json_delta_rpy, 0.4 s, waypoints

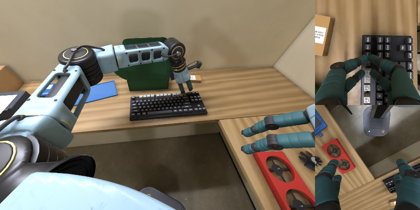R 284 -152 1255, 0 0 -100, 0 100 0, 112, tips 19 -66 131, 19 66 131, -19 66 131, -19 -66 131. L 590 90 1061, 20 -32 -93, -86 -52 0, 0, tips 19 10 129, 19 -6 128, -19 -12 130, -19 13 130. Base. Camera 124 32 1475, 58 27 -77, 42 -91 0

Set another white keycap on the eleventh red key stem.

{"right": {"position": {"x": 0.0, "y": -0.1, "z": 0.0}, "thumb": {"thumb_x": 0.0, "thumb_y": 0.1, "thumb_z": 0.0}, "index": {"index_x": 0.0, "index_y": -0.1, "index_z": 0.0}, "middle": {"middle_x": 0.0, "middle_y": -0.1, "middle_z": 0.0}, "ring": {"ring_x": 0.0, "ring_y": 0.1, "ring_z": 0.0}}, "left": {"position": {"x": 0.7, "y": 0.0, "z": -13.4}, "thumb": {"thumb_x": 0.0, "thumb_y": 0.7, "thumb_z": -0.1}, "index": {"index_x": 0.0, "index_y": -0.3, "index_z": -0.2}, "middle": {"middle_x": 0.0, "middle_y": 8.0, "middle_z": -3.0}, "ring": {"ring_x": 0.0, "ring_y": -9.2, "ring_z": -3.0}}, "base": {"forward": 0.1, "left": 0.1, "turn_left": 0.0}}
